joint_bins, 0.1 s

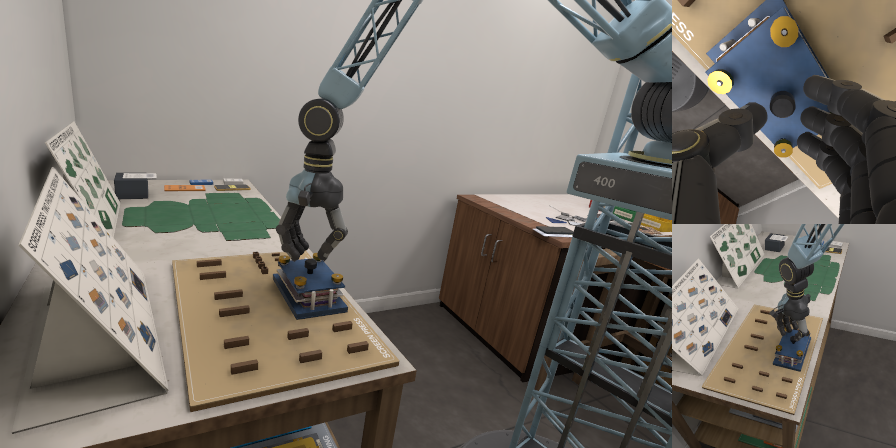R joints 41 49 -1 102 2 28 8, 554 -445 127, 0 0 -100, 63 -78 0, 31, tips 0 -28 176, 30 26 178, 0 26 178, -30 25 178. Torso joints 714. Camera 1022 240 472, -58 -75 -32, -81 58 9

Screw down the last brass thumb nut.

132 129 137 126 114 130 100 52 128 128 128 128 128 128 128 128 128 128 128 128 128
